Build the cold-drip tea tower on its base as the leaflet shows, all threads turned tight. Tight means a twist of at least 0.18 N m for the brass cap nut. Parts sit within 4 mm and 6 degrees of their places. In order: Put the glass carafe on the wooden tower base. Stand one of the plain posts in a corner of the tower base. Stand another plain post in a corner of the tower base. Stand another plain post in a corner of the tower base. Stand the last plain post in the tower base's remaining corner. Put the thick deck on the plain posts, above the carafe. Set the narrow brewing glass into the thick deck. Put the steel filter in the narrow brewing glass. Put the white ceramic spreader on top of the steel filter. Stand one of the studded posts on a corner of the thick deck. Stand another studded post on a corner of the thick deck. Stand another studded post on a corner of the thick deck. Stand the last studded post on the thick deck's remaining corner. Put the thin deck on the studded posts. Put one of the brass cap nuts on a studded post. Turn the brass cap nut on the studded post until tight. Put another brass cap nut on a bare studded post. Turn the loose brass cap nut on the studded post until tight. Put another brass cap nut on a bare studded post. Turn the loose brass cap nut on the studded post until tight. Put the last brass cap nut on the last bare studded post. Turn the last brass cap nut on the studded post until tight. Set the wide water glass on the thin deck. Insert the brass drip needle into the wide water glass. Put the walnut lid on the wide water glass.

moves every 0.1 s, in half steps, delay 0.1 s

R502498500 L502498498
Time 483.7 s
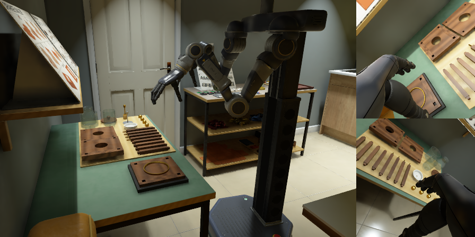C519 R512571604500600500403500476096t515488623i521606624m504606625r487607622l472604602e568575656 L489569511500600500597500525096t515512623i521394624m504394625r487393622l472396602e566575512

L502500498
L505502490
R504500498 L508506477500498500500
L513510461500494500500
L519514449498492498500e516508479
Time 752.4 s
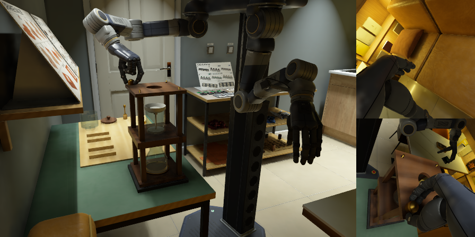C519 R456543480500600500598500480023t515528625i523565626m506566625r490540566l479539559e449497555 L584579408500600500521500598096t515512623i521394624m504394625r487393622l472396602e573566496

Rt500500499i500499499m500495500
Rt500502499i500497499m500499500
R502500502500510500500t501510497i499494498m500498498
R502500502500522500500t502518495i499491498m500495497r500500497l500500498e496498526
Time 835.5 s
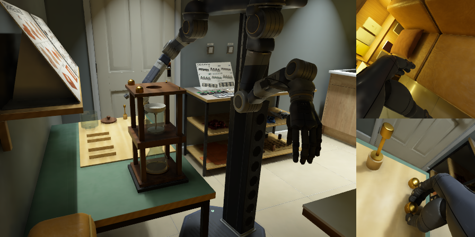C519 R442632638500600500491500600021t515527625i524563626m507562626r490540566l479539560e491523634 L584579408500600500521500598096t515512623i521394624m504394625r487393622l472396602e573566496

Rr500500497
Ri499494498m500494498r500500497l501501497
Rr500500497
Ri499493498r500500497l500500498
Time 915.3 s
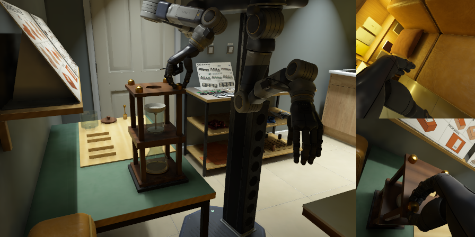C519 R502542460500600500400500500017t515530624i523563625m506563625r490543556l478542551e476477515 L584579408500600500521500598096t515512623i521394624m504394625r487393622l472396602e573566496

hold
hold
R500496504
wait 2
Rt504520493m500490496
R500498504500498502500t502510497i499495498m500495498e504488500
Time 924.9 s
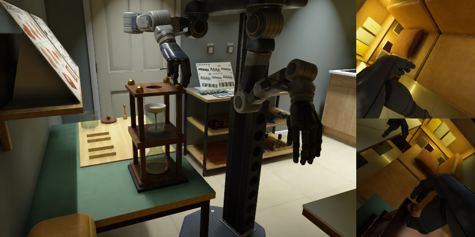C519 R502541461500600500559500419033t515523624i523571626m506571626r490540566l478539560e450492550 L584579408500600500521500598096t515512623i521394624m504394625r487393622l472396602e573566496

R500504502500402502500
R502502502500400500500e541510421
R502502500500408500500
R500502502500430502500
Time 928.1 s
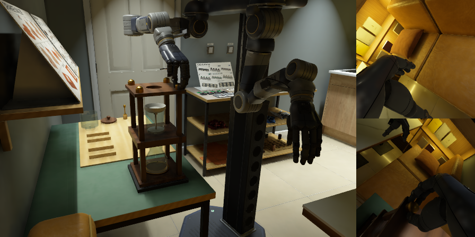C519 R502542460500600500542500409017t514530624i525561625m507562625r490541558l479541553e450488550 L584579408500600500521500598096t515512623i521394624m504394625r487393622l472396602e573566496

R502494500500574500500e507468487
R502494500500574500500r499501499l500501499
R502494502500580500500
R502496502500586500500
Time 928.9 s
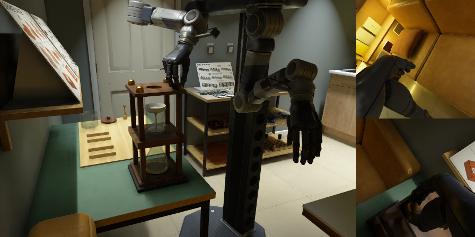C519 R502542460501600499429500429017t514530624i524561625m507562625r490543556l478542551e459480533 L584579408500600500521500598096t515512623i521394624m504394625r487393622l472396602e573566496

R502498504504602500500e569496426
R502500504504590500500e565474444
R500498504502560500500e549470464
R502498504502526500500
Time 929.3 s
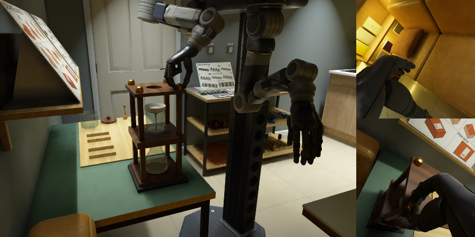C519 R502543460500600499400500492017t514530624i524562625m507562625r490543556l478542551e473478517 L584579407500600500521500598096t515512623i521394624m504394625r487393622l472396602e573566496

R499498506
Rt506522492i498488496
hold
hold
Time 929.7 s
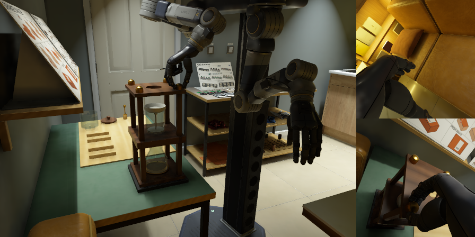C519 R502543460500600500400500498017t516530624i524562626m507562625r490543556l478542551e476476516 L584579408500600500521500598096t515512623i521394624m504394625r487393622l472396602e573566496

hold
R502496504
hold
hold
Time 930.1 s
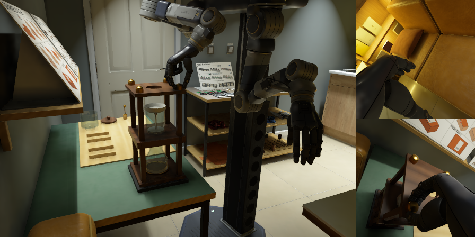C519 R502543460500600500400500498017t516530624i524562626m507562625r490543556l478542551e476476515 L584579408500600500521500598096t515512623i521394624m504394625r487393622l472396602e573566496

R502496502498498500500t503520493i498489496m499491496
R502496502498494500500t501509498i499495499m500496499
R502492504500486500500t500499500i500501500m500501500
R501488506500474500500t500498500i500502500m500502500
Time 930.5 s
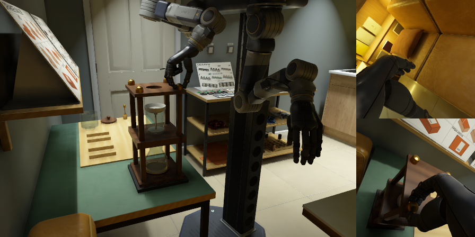C519 R502542460501600499400500494018t516529624i525563626m507563626r490543556l478542551e475476516 L584579408500600500521500598096t515512623i521394624m504394625r487393622l472396602e573566496

R502488504500446500500t500497500i500502500m500503500e469478533
R502494504500418500500t500497500i500503500m500503500e453474554
R500498504500406500500t500495500i500507500m500506500r500498502l500499501
R498498504498402500500t499496500r500498506l501498505e441494577
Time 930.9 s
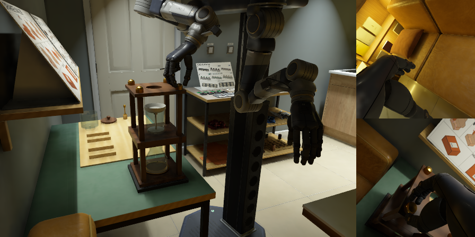C519 R502541460500600500414500449025t516526624i525566626m507566626r490543556l478542551e469472523 L584579408500600500521500598096t515512623i521394624m504394625r487393622l472396602e573566496

R498498502498402500500t499498500i499504500r500500505l500499503
R500498502500404500500r500500503l501499505e449516578
R504498502498410500500r500500502l500499504e457518573
R504500502498416498500r500500502e471512560
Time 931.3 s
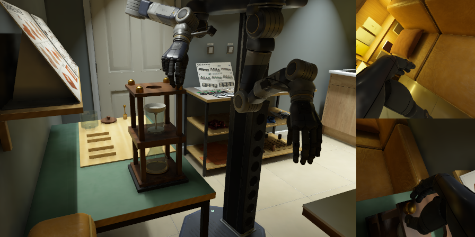C519 R501540460499600501470500404033t515523624i524571626m506571626r490541562l479540556e457473540 L584579408500600500521500598096t515512623i521394624m504394625r487393622l472396602e573566496

R504500502500422498500r500500502
R502498502498426500500r500500502l501500501e479538532
R502500504498428498500r500500502
R502502504500426498500e490554505
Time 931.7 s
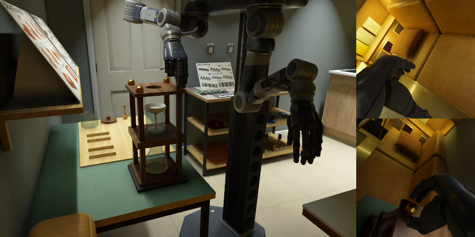C519 R502540460500600500529500404033t515523624i524571626m506571626r490541564l479539559e452477550 L584579408500600500521500598096t515512623i521394624m504394625r487393622l472396602e573566496

R502502504500426500500r500499501
R502500504498422502500r500499501
R500502504500412502500e516558453
R500502502500404500500e528538436
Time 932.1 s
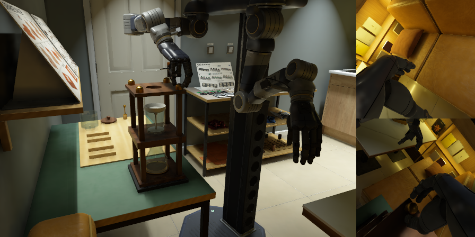C519 R502541461500600500577500436033t515523624i524571626m506571626r490540566l479539559e451491548 L584579408500600500521500598096t515512623i521394624m504394625r487393622l472396602e573566496

R500502500500402500500
R500504500500402502500e550508416
R500504502500402502500
R500502504500406502500e564488417
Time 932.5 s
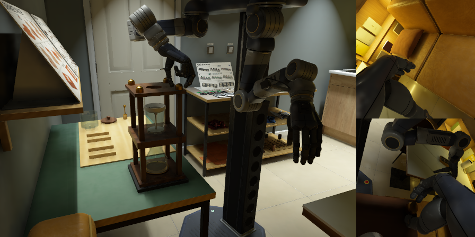C519 R502542460501600500600500505033t515523624i524571626m506571626r490540566l479539559e459496532 L584579408500600500521500598096t515512623i521394624m504394625r487393622l472396602e573565497

R502502504500414502500
R500500502500432502500
R500500502500464502500
hold
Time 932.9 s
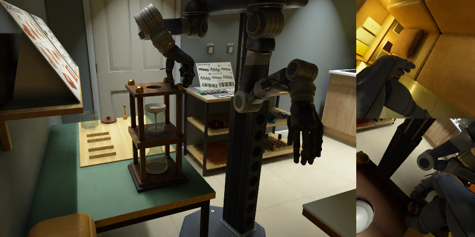C519 R502542460502600500582499558033t515523624i524571626m506571626r490540566l479539559e471495517 L584579407500600500521500598096t515512623i521394624m504394625r487393622l472396602e573566496

hold
hold
R500498504
Rt500502500i500495500m500497500
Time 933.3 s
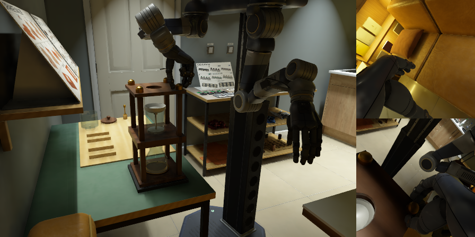C519 R502542461501600500581499559033t515523624i524571626m506571626r490540566l479539559e472494516 L584579408500600500521500598096t515512623i521394624m504394625r487393622l472396602e573566496

R502500502500500502500t500505500i500493500m500494500e502492496
Ri500493499
R502500502500500502500t500504500i500493499m500494499
Rt500504500i500494500m500494500
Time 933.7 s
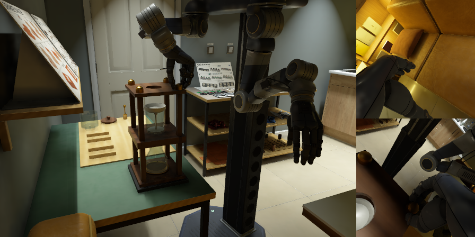C519 R502542460500600500581500559022t515527624i524564625m506565626r490540566l479539559e473493516 L584579408500600500521500598096t515512623i521394624m504394625r487393622l472396602e573566496

Rt500501500i500499500m500499500
Rt500510497i499496498m500496498r500500499l500500499
R500500502500508500500t501519494i498492497m499492496r500500497l500500497
R500500502500522500500t502522492i498490496m499490495
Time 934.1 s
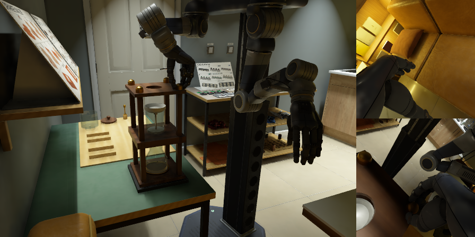C519 R502543460499600500581501558019t515529624i524563625m507563625r490540565l479539559e473493516 L584579408500600500521500598096t515512623i521394624m504394625r487393622l472396602e573566496

R502498504498550500500t502520493r500500497l501500497
R502496504498578500500t502521493i498488496m500489496r500500497e438510567
R501496506498594500500l501501498
R503496506498598500500r500500497l500500498e438502585
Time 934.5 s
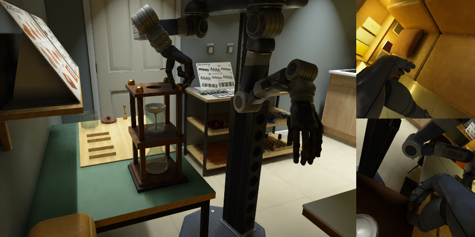C519 R502543460499600500599501517017t515530624i523562625m506563625r490540561l479539555e465495524 L584579408500600500521500598096t515512623i521394624m504394625r487393622l472396602e573566496

R506496505498598500500
R504496502498598498500t504521493r500501497l500500498
R502496500498596498500e468468569
R502496500498594500500e482436549
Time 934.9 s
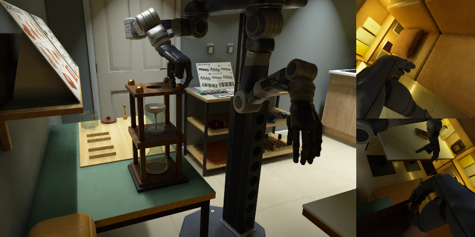C519 R502543460499600500584501445017t514530624i523561625m506563625r490540558l479540553e453495542 L584579408500600500521500598096t515512623i521394624m504394625r487393622l472396602e573566496

R502496500498586500500r499501499l500501499e495414530
R502494500498574498500
R500494500498568498500
R500496500498568500500r500501499l500501499e519446486
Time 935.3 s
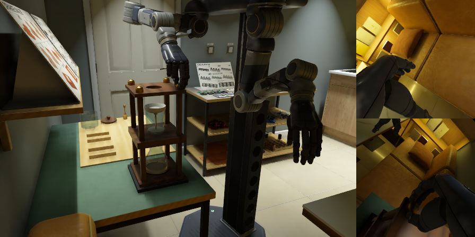C519 R502542460499600500537500407017t514530624i523562625m506563625r490541557l478541552e451479550 L584579408500600500521500598096t515512623i521394624m504394625r487393622l472396602e573566496

R502494500500568500500e510492479
R502494500500570500500e503538468
R500496502498580500500e510538455
R500496504498592500500
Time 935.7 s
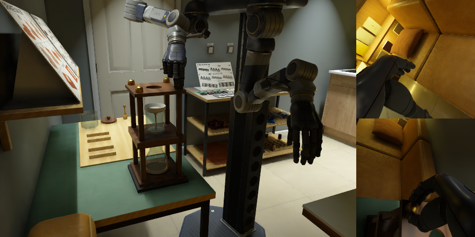C519 R502542460499600500485500401017t514530624i523562625m506563625r490542556l478542551e454476545 L584579408500600500521500598096t515512623i521394624m504394625r487393622l472396602e573566496

R502496504500598500500
R504498502500600500500e556494415
R504498504500600500500e566486417
R502498504500598502500
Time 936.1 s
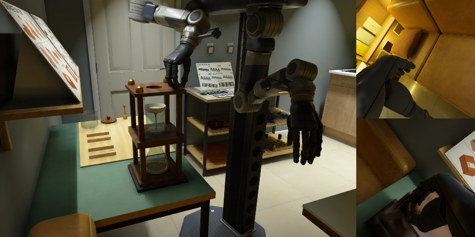C519 R502543460500600499423500436017t514530624i523562625m506563625r490542556l478542551e462477530 L584579408500600500521500598096t515512623i521394624m504394625r487393622l472396602e573566496

R500498504502592502500e562502437
R500498504502580500500e561482451
R502498504502550500500e541476473
Rt505522493m499489495r500501500
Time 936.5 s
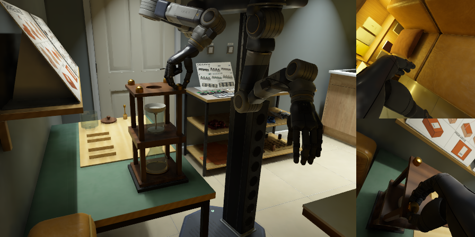C519 R502543460499600499400499494017t514530624i523562625m506563625r490542556l478542551e475475516 L584579408500600500521500598096t515512623i521394624m504394625r487393622l472396602e573566496

R500498504500504500500
hold
hold
R502498504500498500500t503517494i499491497m500492496
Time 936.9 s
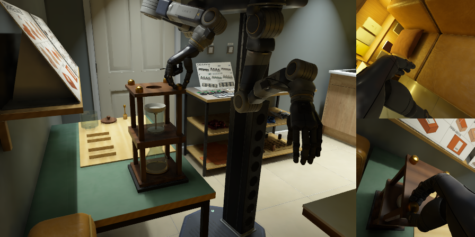C519 R502543460499600499400499498017t515530624i523562625m506562625r490543556l478542551e477474515 L584579408500600500521500598096t515512623i521394624m504394625r487393622l472396602e573566496

R502496504500494500500t501507498i500497499m500497499
R502492504500486500500t500499500i500501500m500501500
R502490504500472500500t500498500i499502500m500502500
R502490504500440500500t500497500i499503500m500503500e469478535
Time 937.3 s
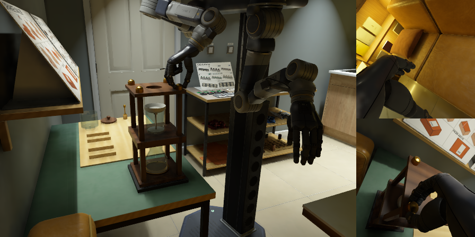C519 R502542460499600500401499490020t516528624i524564625m505564626r490543556l478542551e476474516 L584579407500600500521500598096t515512623i521394624m504394625r487393622l472396602e573566496

R502492504500410500500t500496500i500504500m500504500e451472558
R499496506502396500500t500496500i500506500m500506500r500498504l500499501e437482575
R500498504502394500500r500499504l501498505
R500498502500396500500i500503500m501502500r500497504l500499504e440504585
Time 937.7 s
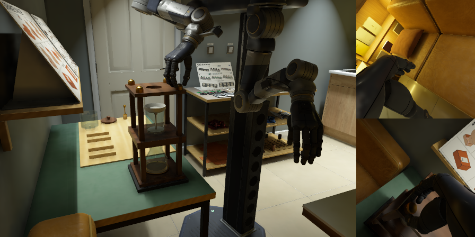C519 R502541460499600501429500429030t515524624i523569625m505569625r490542558l478541552e466469528 L584579408500600500521500598096t515512623i521394624m504394625r487393622l472396602e573566496

R502500500500400498500m501501500r500499505l500499503
R504500502500410498500r500499505l501498503e462508569
R504500504498420498500r500501503l501499503
R502500502498426498500r500500502e477530538
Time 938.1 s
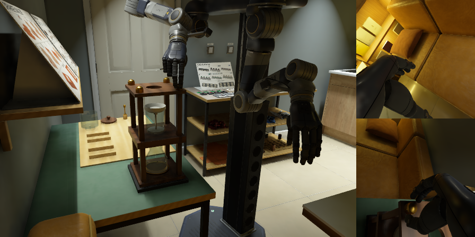C519 R502541460498600501493501400032t515523624i523571625m506571625r490540564l479539557e456470544 L584579408500600500521500598096t515512623i521394624m504394625r487393622l472396602e573566496

R502500502500430498500l500500501
R500500502500432500500r500500501l500500501
R500500502500430500500l500500501e486592501
R500502504500424500500
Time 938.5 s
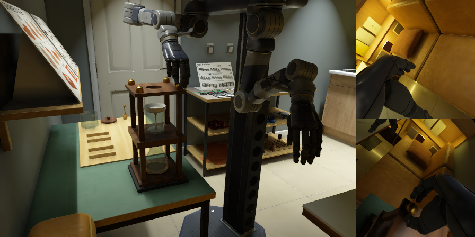C519 R502541460499600500545501411032t515523624i523571625m506571625r490540566l479539559e451480550 L584579408500600500521500598096t515512623i521394624m504394625r487393622l472396602e573566496

R500504504500418500500
R500504502500412500500
R502502502500402500500e532528433
R502502502500398502500
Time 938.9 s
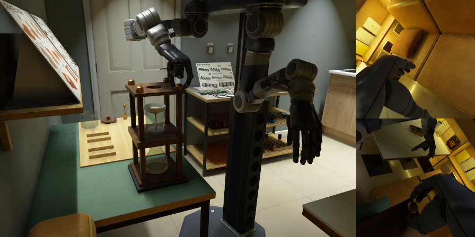C519 R502542461500600500590500456032t515523624i523571625m506571625r490540566l479539559e453496544 L584579408500600500521500598096t515512623i521394624m504394625r487393622l472396602e573566496

R500502500500406502500
R502502502502430500500e544492436
R502500504500464502500
hold
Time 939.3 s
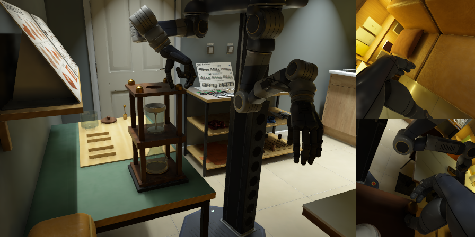C519 R502542460500600500599500515032t515523624i523571625m506571625r490540566l479539559e462497528 L584579407500600500521500598096t515512623i521394624m504394625r487393622l472396602e573566496

R497498506500500502500
hold
R500500502500500500500t500504500i500495500m500495500
R500500500502496500500
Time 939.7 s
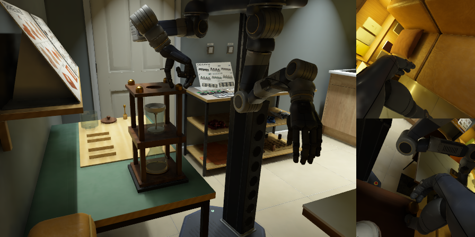C519 R502542461500600500599501516032t515523624i523571625m506571625r490540566l479539559e462497527 L584579408500600500521500598096t515512623i521394624m504394625r487393622l472396602e573566496

R500500500502494500500i500495500m500495500
Rt499503500i500495500m500495500
Rt499503500i500495500m500495500
Ri501500500m500499500
